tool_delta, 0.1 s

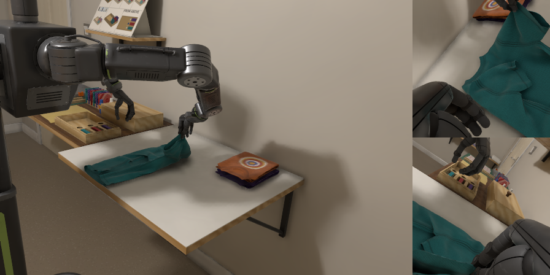R -61 463 1235, -19 98 7, -55 -16 82, 0, tips 13 38 105, 19 44 106, 3 41 106, -10 38 102, -24 40 92. L -315 445 1347, -15 97 -22, -93 -21 -30, 25, tips 13 -21 104, 18 -58 105, 3 -58 105, -10 -58 102, -23 -60 92. Base. Camera 1385, 2 35 94, 100 -7 0

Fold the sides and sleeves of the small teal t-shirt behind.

R502517494503500500500t506540472i496475486m501487492l500500500 L500500500t500501500i500500501m500499500r499501500l500500500 B500500500
